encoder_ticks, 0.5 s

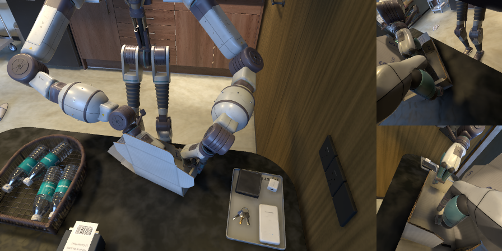R joints 66 24 -89 95 32 -36 31, 597 169 26, 10 14 -98, 55 82 17, 3, tips 21 41 153, 24 75 155, 9 54 92. L joints 46 43 -37 82 80 -90 -91, 623 326 46, 5 13 -99, 35 92 14, 0, tips 22 -48 153, 24 -75 152, 9 -57 81. Torso joints 537. Base. Camera 1261 336 910, -72 -5 -70, -7 100 0
2802,2323,1036,3132,2412,1638,2399,3,21,41,153,24,75,155,9,54,92,2577,2536,1622,2977,2963,1026,1011,0,22,-48,153,24,-75,152,9,-57,81,537,0,0,2048

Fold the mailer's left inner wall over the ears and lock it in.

2797,2321,1035,3120,2404,1647,2396,17,20,28,155,24,75,155,9,54,92,2578,2528,1618,2954,2960,1030,997,0,22,-58,149,24,-74,152,9,-56,79,535,0,0,2048
